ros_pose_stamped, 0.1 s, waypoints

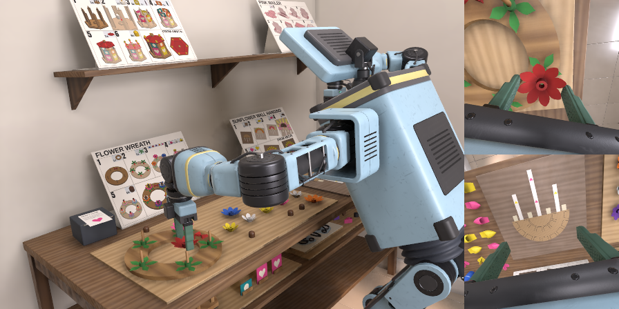R 424 -370 285, 0 0 -100, 0 100 0, 110. L 344 567 101, 0 0 -100, -94 34 0, 68. Base. Camera -467 1177 600, 68 -69 -26, -72 -69 -6
right_pose: {position: {x: 0.4240, y: -0.3700, z: 0.2852}, orientation: {x: 0.000, y: 1.000, z: 0.000, w: 0.001}}
right_gripper: {position: 0.1100}
left_pose: {position: {x: 0.3438, y: 0.5675, z: 0.1013}, orientation: {x: -0.575, y: 0.818, z: 0.000, w: 0.001}}
left_gripper: {position: 0.0681}
base: {forward: 0.0000, left: 0.0000, turn_left: 0.000}

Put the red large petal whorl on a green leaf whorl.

right_pose: {position: {x: 0.4237, y: -0.3693, z: 0.2854}, orientation: {x: 0.000, y: 1.000, z: 0.000, w: 0.000}}
left_pose: {position: {x: 0.3396, y: 0.5675, z: 0.0916}, orientation: {x: -0.574, y: 0.819, z: 0.003, w: 0.001}}
left_gripper: {position: 0.0562}
base: {forward: 0.0004, left: -0.0007, turn_left: 0.000}
